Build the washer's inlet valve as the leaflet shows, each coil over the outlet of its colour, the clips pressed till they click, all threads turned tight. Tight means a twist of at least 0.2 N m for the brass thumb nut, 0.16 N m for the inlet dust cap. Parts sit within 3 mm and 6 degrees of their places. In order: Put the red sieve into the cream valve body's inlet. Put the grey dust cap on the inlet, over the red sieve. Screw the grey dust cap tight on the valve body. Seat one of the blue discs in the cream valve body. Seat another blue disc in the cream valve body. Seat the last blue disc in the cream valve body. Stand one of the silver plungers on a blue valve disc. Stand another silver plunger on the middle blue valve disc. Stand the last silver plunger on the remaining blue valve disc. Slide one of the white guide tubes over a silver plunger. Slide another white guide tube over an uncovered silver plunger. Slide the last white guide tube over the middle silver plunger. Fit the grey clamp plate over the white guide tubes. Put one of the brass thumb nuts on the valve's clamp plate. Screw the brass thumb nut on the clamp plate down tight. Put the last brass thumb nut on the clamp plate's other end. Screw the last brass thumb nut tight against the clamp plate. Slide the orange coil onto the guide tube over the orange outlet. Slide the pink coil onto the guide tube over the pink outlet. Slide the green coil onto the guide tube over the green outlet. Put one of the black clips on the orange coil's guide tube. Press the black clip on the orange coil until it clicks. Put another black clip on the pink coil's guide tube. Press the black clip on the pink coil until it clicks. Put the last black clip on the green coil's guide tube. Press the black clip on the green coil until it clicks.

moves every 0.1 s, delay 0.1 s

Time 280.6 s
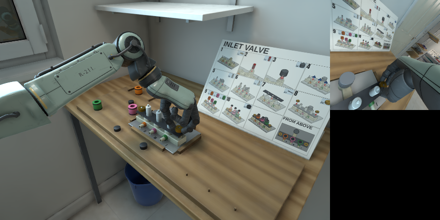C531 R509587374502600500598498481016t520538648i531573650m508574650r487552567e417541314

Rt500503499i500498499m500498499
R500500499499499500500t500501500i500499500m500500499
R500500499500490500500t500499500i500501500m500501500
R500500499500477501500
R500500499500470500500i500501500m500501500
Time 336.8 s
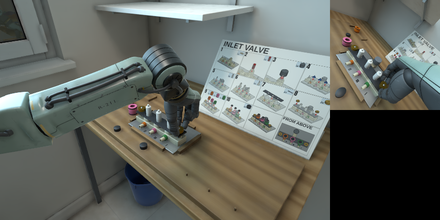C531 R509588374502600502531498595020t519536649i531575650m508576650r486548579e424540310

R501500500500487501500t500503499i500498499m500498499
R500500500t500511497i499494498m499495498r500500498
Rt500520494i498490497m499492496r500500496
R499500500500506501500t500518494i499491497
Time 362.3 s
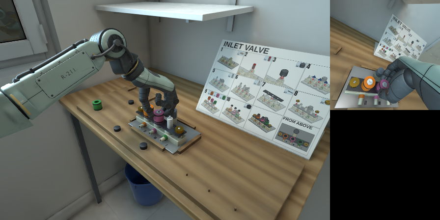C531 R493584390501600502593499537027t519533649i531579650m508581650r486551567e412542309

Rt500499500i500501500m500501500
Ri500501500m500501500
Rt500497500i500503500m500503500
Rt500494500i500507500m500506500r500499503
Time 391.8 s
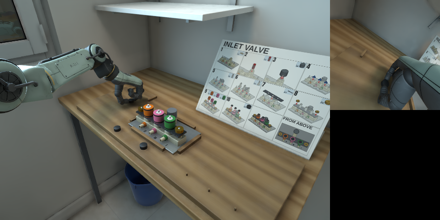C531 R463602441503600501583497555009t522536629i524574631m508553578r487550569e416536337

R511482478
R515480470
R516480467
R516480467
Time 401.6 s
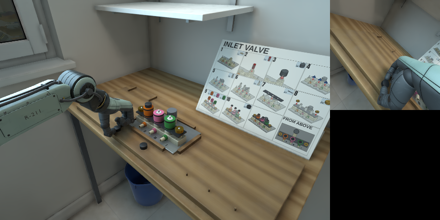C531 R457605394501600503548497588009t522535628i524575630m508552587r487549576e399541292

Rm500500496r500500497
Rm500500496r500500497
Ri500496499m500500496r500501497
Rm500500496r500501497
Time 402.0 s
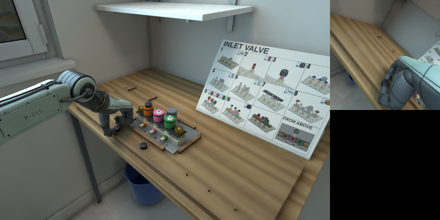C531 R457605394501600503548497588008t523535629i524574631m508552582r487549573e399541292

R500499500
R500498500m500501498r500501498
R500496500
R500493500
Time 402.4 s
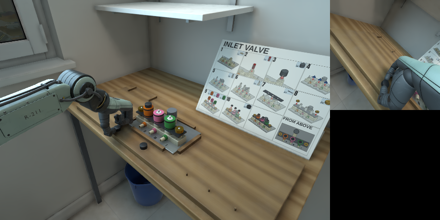C531 R457605394501600503548497588008t523536629i524574631m508553579r487550570e399541292

R501486500
R502479500
R506472499
R511467498
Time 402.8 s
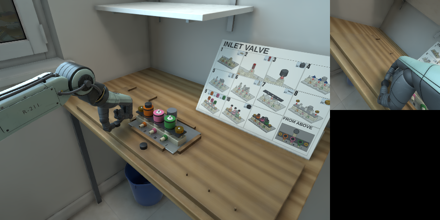C531 R458597394502600503548497588009t523536629i524574631m508553578r487551570e399541292

R518467497
R524471497
R530477496
R534482495
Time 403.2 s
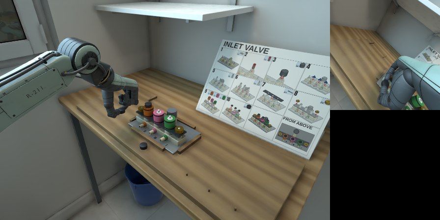C531 R467583393502600503547497588009t523536629i524574631m508553578r487551570e402542298

R536487495
R537491495
R537494494
R536496494
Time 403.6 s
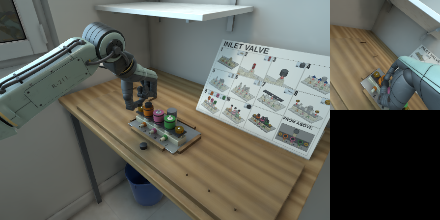C531 R485578391501600503547497588009t523536629i524574631m508553578r487551570e411542306

R528498496
R518500498
R509502498t499503498m500501499
R504502499
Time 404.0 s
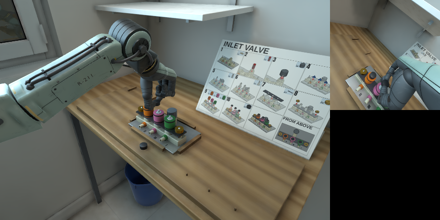C531 R494578390501600503547497588009t523536629i524574631m508553578r487551570e416541310

hold
hold
hold
hold
hold
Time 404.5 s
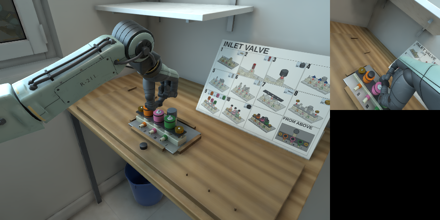C531 R494578390501600503548497588009t522536628i524574631m508554577r487551570e416541310

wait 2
R499505500501500500500
R498509500502501499500
R499509500
R499507500
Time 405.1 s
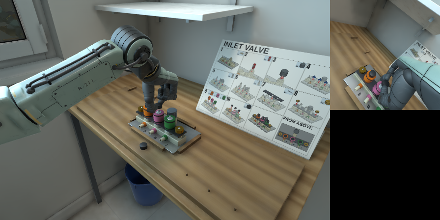C531 R494581390502600504548495587009t522536628i524574631m508554577r487551570e414542309

R499505500
R500504500
R500505500
R500505500
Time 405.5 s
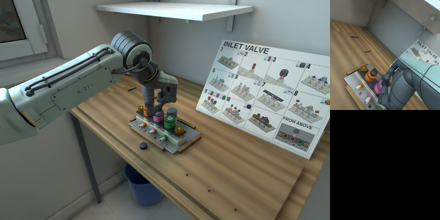C531 R494584390502600504548495587008t522536628i524574631m508554577r487551570e414542309

R500503500
hold
hold
R500500500500499500500t500502499
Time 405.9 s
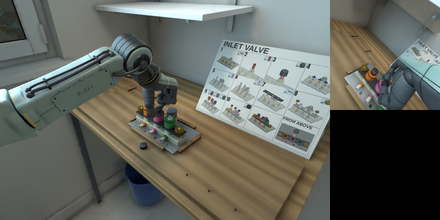C531 R494584390502600504548495587008t522536628i524574631m508554577r487551570e414542309

Rt500501500i500499500
Rt500499500i500501500
hold
Rt500499500
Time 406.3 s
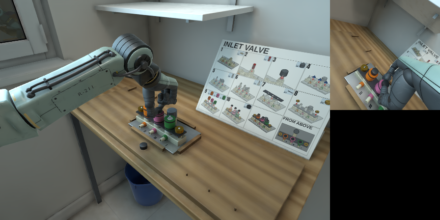C531 R494584390502600504547495588010t522535628i523576631m508554577r487551570e414542309

Rt500499500i500501500
Rt500496501i499503500
Rt500494501i499507499m500499503r500499503
Rt500497500i499505499m500499507r500499506
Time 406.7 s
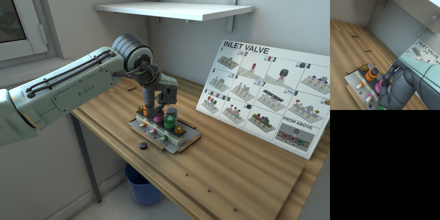C531 R494584390502600504547495588016t522531629i523579631m508554578r487550570e414542309

Ri500502499m500499509r500499507
R500497500t500502500m500500507r500499506
R500495500m500500505r500499504
R501492499498500501500
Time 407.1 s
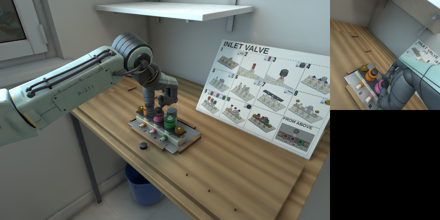C531 R494583390502600504547495588016t522531629i523582630m508553588r487548578e414542309

R501491499496500502500i500499500r500500501
R501493500497500502500t501504499i501495500
hold
R500498500t500504500i500495501
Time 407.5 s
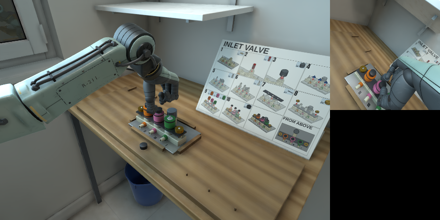C531 R494580390500600500548500588010t522535628i524577630m508553589r487548579e417541311

Ri500495500
Ri500495500
R500501500t500502500i501495500
R500502500t500503500i500495500
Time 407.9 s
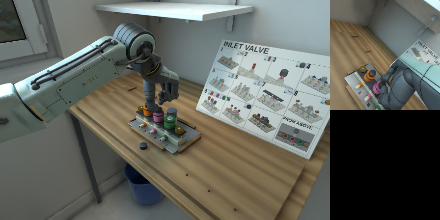C531 R494580390500600500548500588006t522537629i524572631m508553589r487548579e417541311

R500502500t500503500i500495500
Rt500503500i501495500
R500502500t500504500i501495500
R500506500t500505500i500495500
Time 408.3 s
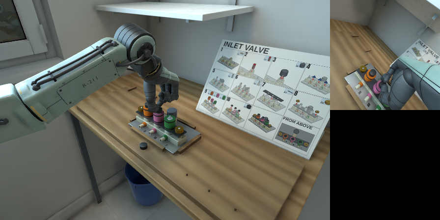C531 R494581390500600500548500588000t522542629i525564631m508553589r487548579e417541311

R500510500t500505500i500497500
R499512499499500500500t500504500
R499514498t500504500
R499514498
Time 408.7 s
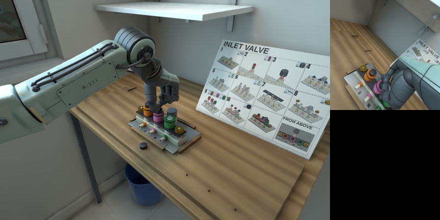C531 R495582390501600501548499588000t522545628i525563629m508553589r487548579e417541311

hold
hold
R498504499t501496501i499509502
R498496498499499501500t501491502i498514502
R498491497500495500500t501486501i497519501
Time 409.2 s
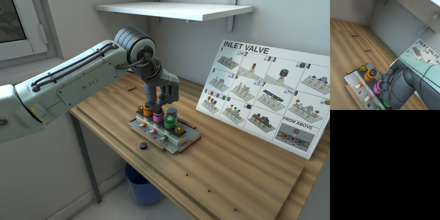C531 R494582390500600500547500588000t522543629i524570630m508553589r487548579e417541311

R497488496500490500500i498513500
R495492493500485500500t500496500i500503500
R493497492500482500500i500497500
R493500491500482501500
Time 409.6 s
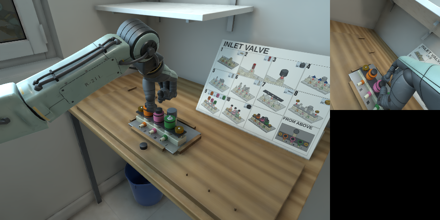C531 R493578387501600500531500595014t523533629i523581631m508553589r487548579e418541311

R493501491500482501500t500501500i500498500
R493503491500482501500
R493503490500482501500
R493504490501482500500
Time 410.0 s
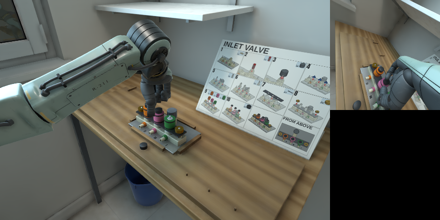C531 R489579382500600501499499600012t523534629i523578631m508553589r487548579e421541311

R494505491501482500500
R494505492500482501500
R494505492499482501500t500498500i500502500
R494507492500482501500t500496500i500504500
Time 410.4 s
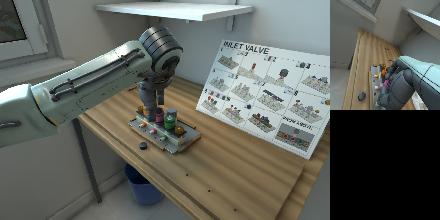C531 R487581379500600502475498597012t523534629i523578631m508553589r487548579e425540312

R494508492500481501500
R495508493500482500500
R495509494500483500500
R496509495500484501500
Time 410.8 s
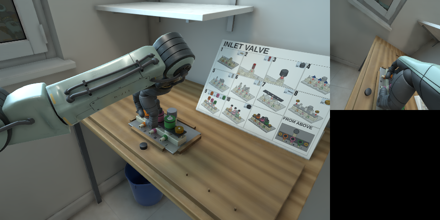C531 R484585375499600502446498584017t523531629i523582631m508553589r487548579e429539314

R496510495500485501500
R496511496500487500500
R497511497500489500500
R498511497500491500500
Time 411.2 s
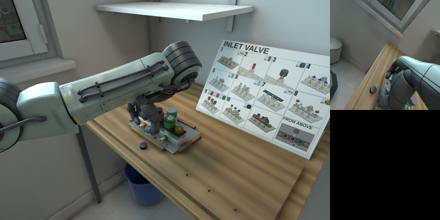C531 R482590373498600502429497571017t523531629i523582631m508553589r487548579e432538316

R498511497500493500500
R498511498500495500500
R499512498500496500500
R499512499499497500500
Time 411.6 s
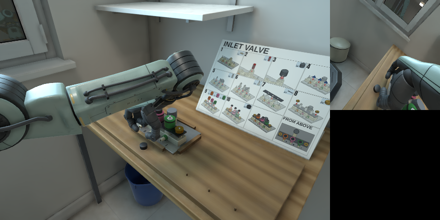C531 R482595372498600502423497564017t523531629i523582631m508553589r487548579e433538317

R500511499499498500500
R500508500
R500504500
R500502500
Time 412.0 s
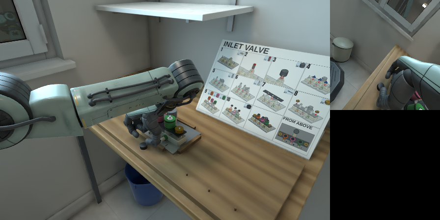C531 R482599372497600501422497563017t523531629i523582631m508553589r487548579e434537317

R500501500501499500500
hold
R500499499500500500500
hold
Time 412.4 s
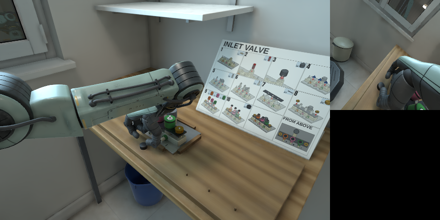C531 R482599372497600502422497562017t523531629i523582631m508553589r487548579e434537317

R499500500
hold
hold
R500508500
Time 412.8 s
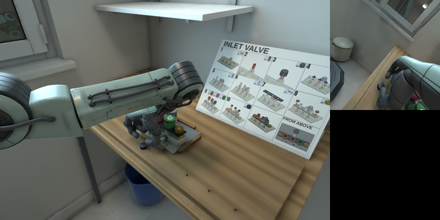C531 R482599372497600502422497562017t523531629i523582631m508553589r487548579e434537317

R500516499
R500514499
R500509500t500502500i500498500
R500504501500500499500t500505500i500495500
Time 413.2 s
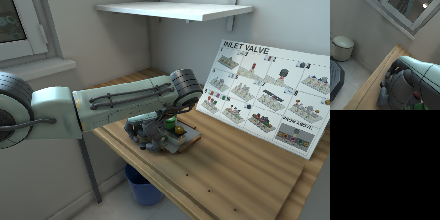C531 R482605372497600502422497562017t523531629i523582631m508553589r487548579e435537317

R500501500i500495500
Ri501495500
Rt500502500i501495500
Ri501495500
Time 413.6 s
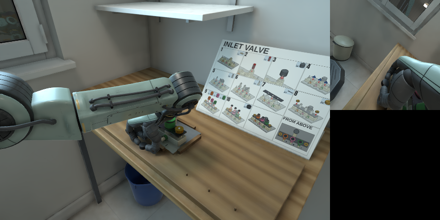C531 R482605372498600502422497562010t523535629i524576631m508553589r487548579e434537317

Rt500499499i500499499
Rt500501498i500498498m500500496r500500497
Rr500500496
Rt500504499i500496499m500500496
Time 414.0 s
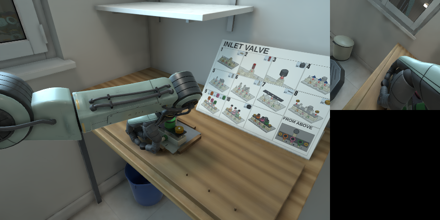C531 R482605372498600502422497562009t522535628i524575630m508553587r487549578e434537317

Rm500500496r500500497
Rm500500496r500500497
Rm500500496r500500497
Rm500500496r500501497
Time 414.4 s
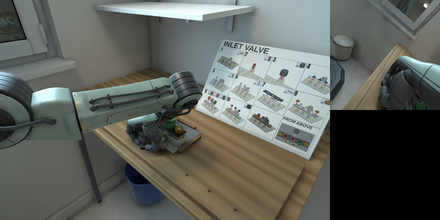C531 R482605372498600502422497562008t522536629i524574631m508553581r487549573e434537317

hold
R500498500
R500495500m500501499r500501498
R499493500
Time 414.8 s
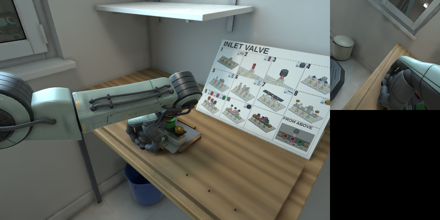C531 R482605372498600502422497562008t522536629i524574631m508553578r487550571e434537317

R500489500500501500500
R501485501
R501484501500502500500
R501484501500504500500
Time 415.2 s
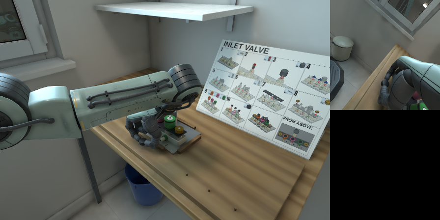C531 R482599372498600502422497563009t522536629i524574631m508554578r487550569e433538317

R502484500500505501500
R503484500500506501500
R504484502500509500500
R504485502500511500500
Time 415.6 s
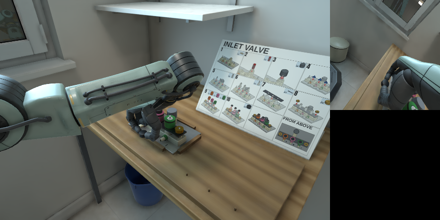C531 R483592372498600502428497570009t522536629i524574631m508554578r487550569e432538316

R505486502500513500500
R506486502500515500500
R508486503500516500500
R510488504500518500500
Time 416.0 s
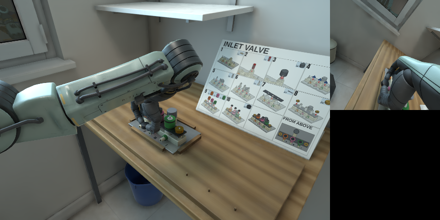C531 R486584374499600502448497585009t522536629i524574631m508554578r487550569e430539314

R510489504500519500500
R511490504500518500500
R513492505500518500500
R514494505500519499500
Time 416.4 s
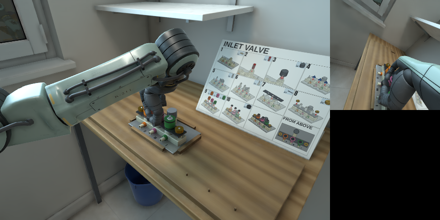C531 R491580376499600502475497597009t522536629i524574631m508554578r487550569e428539312

R514495505500519499500
R514495505500518500500
R514496505500518499500
R514497506500518499500
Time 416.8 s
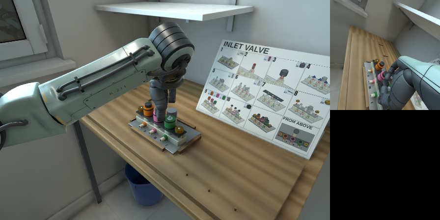C531 R498578378500600502504498600009t522536629i524574631m508554578r487550569e426540312

R514498506501518499500
R514499505501518499500
R509502503500512499500
R503503501500506499500
